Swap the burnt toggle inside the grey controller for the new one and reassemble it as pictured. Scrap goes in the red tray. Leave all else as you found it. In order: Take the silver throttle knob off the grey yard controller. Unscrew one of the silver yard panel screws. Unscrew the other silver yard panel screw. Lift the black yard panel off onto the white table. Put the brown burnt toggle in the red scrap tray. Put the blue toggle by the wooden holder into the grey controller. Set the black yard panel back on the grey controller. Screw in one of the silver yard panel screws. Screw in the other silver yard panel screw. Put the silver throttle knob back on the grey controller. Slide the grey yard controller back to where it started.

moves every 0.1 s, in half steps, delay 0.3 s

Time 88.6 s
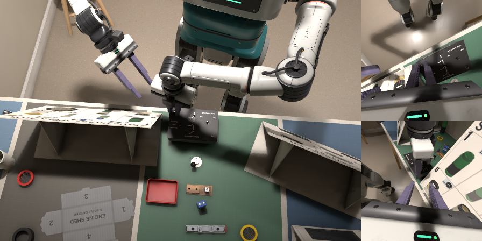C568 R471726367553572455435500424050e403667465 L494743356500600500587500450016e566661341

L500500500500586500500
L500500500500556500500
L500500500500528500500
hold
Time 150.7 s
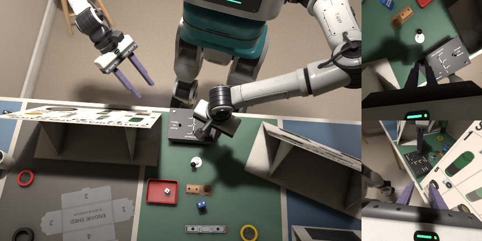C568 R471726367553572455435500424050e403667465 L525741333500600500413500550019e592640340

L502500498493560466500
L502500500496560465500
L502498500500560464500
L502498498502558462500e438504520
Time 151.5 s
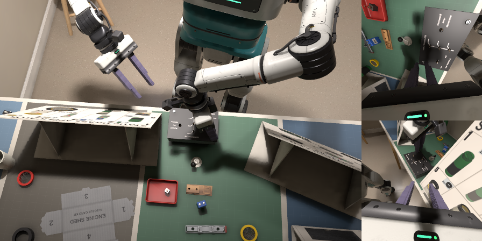C568 R471726367553572455435500424050e403667464 L526739333535591477488529595019e568640345

L502498498513544458500
L500500500512538461500
L500502500508528473500
L500506502507516485500
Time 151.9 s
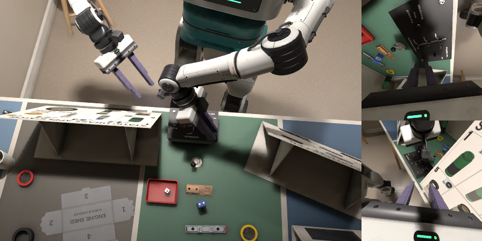C568 R471726367553572455435500424050e403667464 L527738333551579466535517592019e555645349

L500512500503506492500e494520501
L500518500e499526496
L500514500
hold
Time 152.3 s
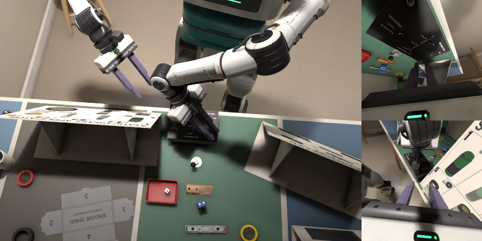C568 R470726367553572455435500424050e403667464 L527739333559570460555502584019e549650352

hold
hold
hold
L500500500500500500497
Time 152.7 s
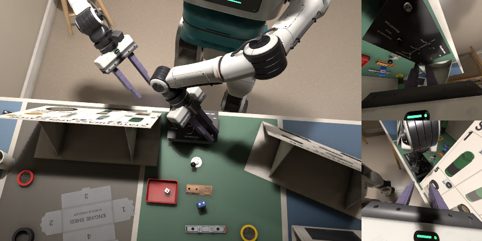C568 R471726367553572455435500424050e403667464 L527741333560569460556500583019e549653352

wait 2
L500500500500500500497
hold
L500500500500500500497
hold
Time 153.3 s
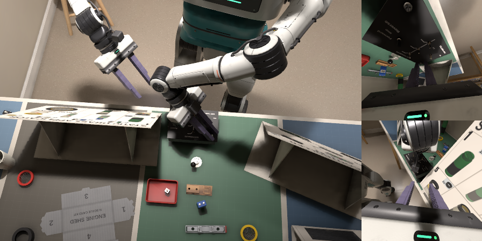C568 R471726367553572455435500424050e403667465 L527741333560570460556500583013e549653352

L500500500500500500497
hold
hold
hold
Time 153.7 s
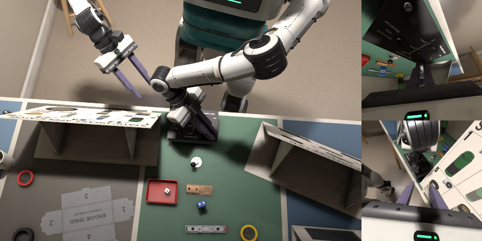C568 R471726367553572455435500424050e403667465 L527741333560570460556500583010e549653352

hold
L500500500503500505500
L500500498506500511500
L500500498511500518500
L500500500517500521500
L502500498518500525500
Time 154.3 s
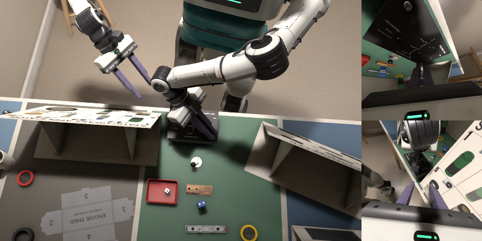C568 R471726367553572455435500424050e403667465 L527741333558572461556500583008e550653351

L502500498520500528500
L502500498521500530500
L502500498521500530500
L500502498521500530500
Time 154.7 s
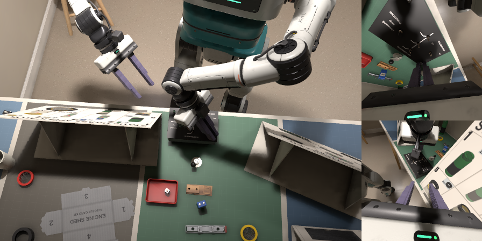C568 R471726367553572455435500424050e403667465 L527741333547583468556500583008e560649346

L500502500521500530500
L502502500520500528500
L502500500518500527500
L502502500518498525500
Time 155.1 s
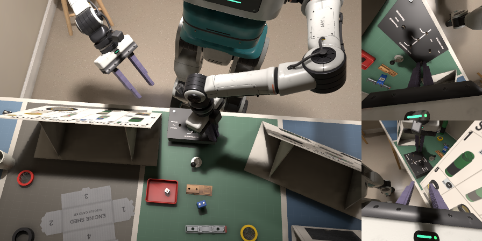C568 R471726367553572455435500424050e403667465 L527742332523596484556500583008e578647340

L502502498517498523500
L500502498514500516500
L500500500508500511500
L500500500505500507500
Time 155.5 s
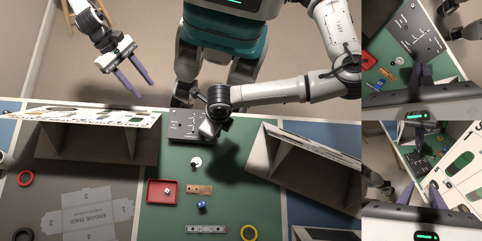C568 R471726367553572455435500424050e403667465 L528742332503600498556500583008e595650337

hold
hold
hold
hold
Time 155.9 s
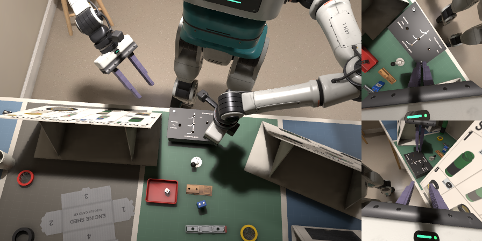C568 R471726367553572455435500424050e403667465 L528742332495600503556500583008e602653337

L500500500495500493500
L500500500490500486500
L498500500485500481500
L500500500483500477500
L500498500483500477500
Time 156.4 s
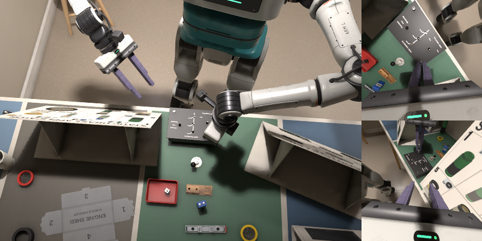C568 R471726367553572455435500424050e403667464 L528742332497600502556500583008e601652337

L500498500485500479500
L500500500492500487500
hold
hold
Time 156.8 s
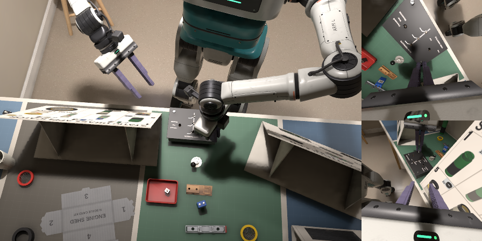C568 R471726367553572455435500424050e403667464 L528742332513599491556500583008e589649338

hold
hold
hold
L500502498
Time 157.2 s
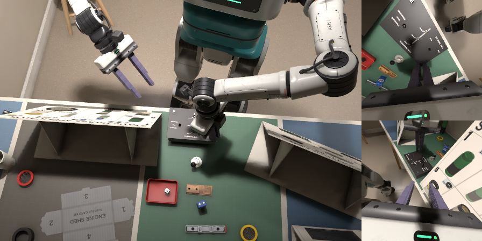C568 R471726367553572455435500424050e403667464 L528742332519597487556500583008e585648338

hold
L502502500
L500502502
hold
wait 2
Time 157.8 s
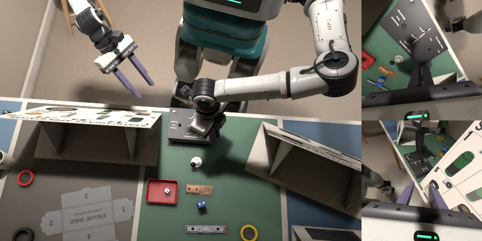C568 R471726367553572455435500424050e403667464 L528742332519597487556500583008e585648338

L500502498
hold
L500502500
hold
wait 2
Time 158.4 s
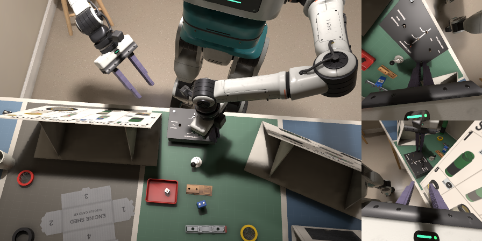C568 R471726367553572455435500424050e403667465 L528742332519597487556500583008e585649338

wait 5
L500502500
hold
hold
hold
hold
L500502500
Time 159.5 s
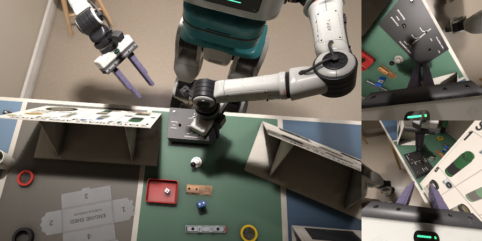C568 R471726367553572455435500424050e403667464 L528743332519597487556500583008e584649338

hold
L500502502
hold
hold
hold
L500502500
hold
L500504500
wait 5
L500502500
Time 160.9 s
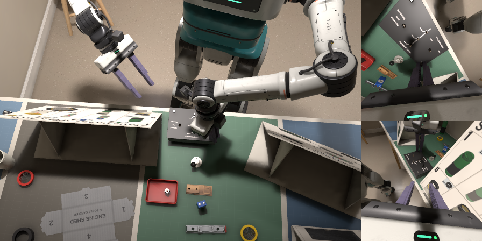C568 R471726367553572455435500424050e403667464 L528743332519597487556500583008e584649338

L500500500500500500512
hold
hold
hold
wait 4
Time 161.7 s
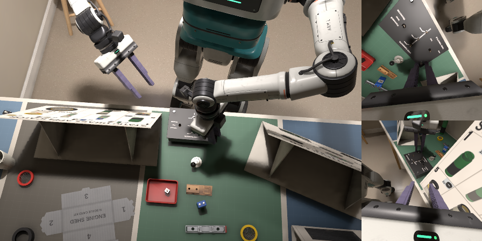C568 R471726367553572455435500424050e403667465 L528743332519597487556500583020e584649338

L498500502505494509500
L495502503510490516500e535502496
L493502505513484522500
L493500505514474527500
L495500505511446522500
L498500502504416511500
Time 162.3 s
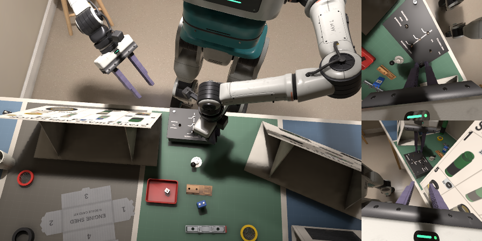C568 R471726367553572455435500424050e403667465 L527743332512599492552500586020e588649338

L498500502502398502500e500490502
L498500500500390500500
L500500500500388500500
L500500500500388500500
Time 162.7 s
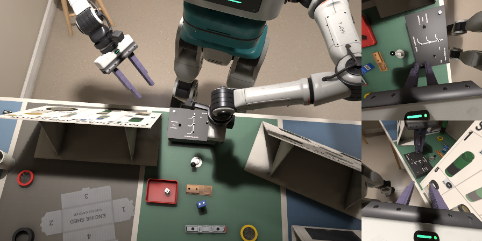C568 R471726367553572455435500424050e403667465 L526743333500600500506500600020e597651337

L500500500500388500500
L500500500500388500500e495484503
L502500500500388500500
L500498500500386500500
